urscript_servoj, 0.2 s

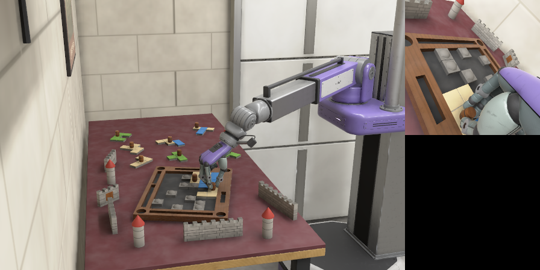R joints -34 86 263 -17 -52 30, 773 458 42, 1 1 -100, 98 19 1, 8, tips 15 35 121, 23 60 122, 6 57 122, -8 29 64, -17 31 56. Torso joints 608. Base. Camera 1128 1815 672, -22 -92 -32, -97 23 -1
servoj([-0.5979, 1.5087, 0.263, -0.3022, -0.9077, 0.5273])
rq_move(233)
set_thumb([0.015, 0.035, 0.121])
set_index([0.023, 0.060, 0.122])
set_middle([0.006, 0.057, 0.122])
set_ring([-0.008, 0.029, 0.064])
set_little([-0.017, 0.031, 0.056])
set_torso([0.608])
set_base([0.000, 0.000, 0.0000])

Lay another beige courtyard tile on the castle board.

servoj([-0.5982, 1.5089, 0.263, -0.3024, -0.9095, 0.5262])
rq_move(226)
set_thumb([0.015, 0.034, 0.122])
set_index([0.023, 0.062, 0.123])
set_middle([0.006, 0.059, 0.122])
set_ring([-0.009, 0.029, 0.064])
set_little([-0.017, 0.031, 0.058])
set_base([0.000, 0.000, -0.0001])
